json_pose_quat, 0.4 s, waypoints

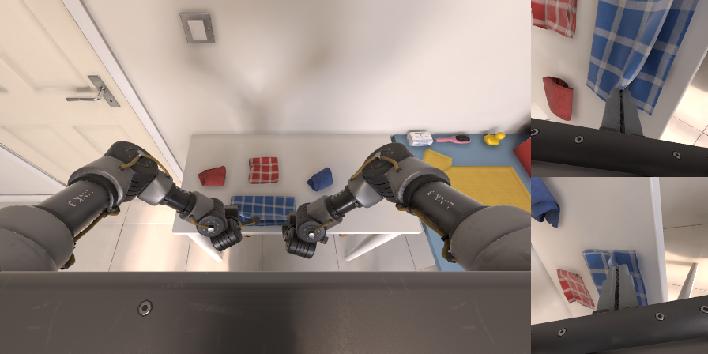R 409 -101 800, 60 -1 -80, -80 1 -60, 2. L 432 113 797, 60 0 -80, -80 0 -60, 2. Base. Head 0 60. Camera 117 0 1622, 50 0 -87, 0 -100 0
{"right": {"position": [0.409, -0.101, 0.800], "rotation": [0.223, -0.667, 0.673, -0.228], "gripper": 0.002}, "left": {"position": [0.432, 0.113, 0.797], "rotation": [0.224, -0.670, 0.671, -0.225], "gripper": 0.002}, "base": [0.000, 0.000, 0.000], "head": [0.000, 1.046]}

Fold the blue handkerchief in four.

{"right": {"position": [0.398, -0.100, 0.786], "rotation": [0.239, -0.661, 0.668, -0.243], "gripper": 0.000}, "left": {"position": [0.422, 0.113, 0.787], "rotation": [0.242, -0.664, 0.665, -0.243], "gripper": 0.000}}
